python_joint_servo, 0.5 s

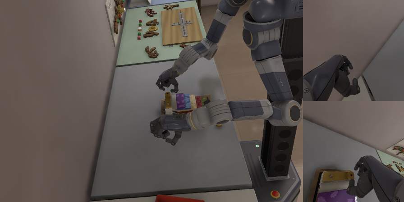R joints -7 29 -54 93 -15 -107 82, 436 6 84, 2 1 -100, 87 -49 1, 18, tips 17 24 106, 17 70 108, 7 44 74, -10 40 66, -22 39 60. L joints -73 -33 110 104 71 -54 -52, 468 438 192, 53 10 -84, -82 29 -49, 18, tips 17 -24 107, 17 -70 108, 6 -44 74, -10 -40 66, -21 -39 60. Torso joints 620. Base. Camera 390 1211 944, 9 -80 -60, -99 -1 -14
right.servo_j([-0.121, 0.509, -0.936, 1.625, -0.267, -1.874, 1.428])
right.gripper.move(0.018)
right.move_thumb(0.017, 0.024, 0.106)
right.move_index(0.017, 0.070, 0.108)
right.move_middle(0.007, 0.044, 0.074)
right.move_ring(-0.010, 0.040, 0.066)
right.move_little(-0.022, 0.039, 0.060)
left.servo_j([-1.283, -0.571, 1.925, 1.814, 1.231, -0.950, -0.903])
left.gripper.move(0.018)
left.move_thumb(0.017, -0.024, 0.107)
left.move_index(0.017, -0.070, 0.108)
left.move_middle(0.006, -0.044, 0.074)
left.move_ring(-0.010, -0.040, 0.066)
left.move_little(-0.021, -0.039, 0.060)
torso.move(0.620)
base.move(0.000, 0.000, 0.000)

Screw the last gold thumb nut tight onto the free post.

right.servo_j([-0.004, 0.354, -1.120, 1.840, -0.437, -1.701, 1.262])
right.gripper.move(0.017)
right.move_little(-0.021, 0.039, 0.059)
left.move_index(0.017, -0.069, 0.107)
left.move_little(-0.021, -0.039, 0.059)
